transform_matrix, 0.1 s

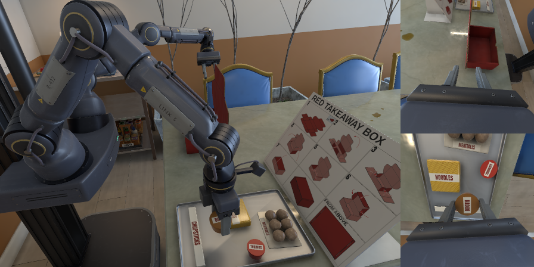R 499 -398 86, 0 0 -100, 15 -99 0, 55. L 609 322 212, -3 -72 -69, -100 2 1, 40. Base. Camera 421 -770 571, 9 85 -52, 99 -14 -5
right matrix: 0.989 0.149 0.003 0.499 0.149 -0.989 0.005 -0.398 0.004 -0.004 -1.000 0.086; gripper: 0.055
left matrix: -0.006 -1.000 -0.027 0.609 -0.692 0.023 -0.721 0.322 0.722 0.015 -0.692 0.212; gripper: 0.040
base: 0.000 0.000 0.000

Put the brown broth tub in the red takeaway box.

right matrix: 0.991 0.132 0.002 0.499 0.132 -0.991 0.004 -0.341 0.003 -0.004 -1.000 0.101; gripper: 0.053
left matrix: -0.005 -1.000 -0.027 0.610 -0.692 0.023 -0.721 0.322 0.722 0.015 -0.692 0.212
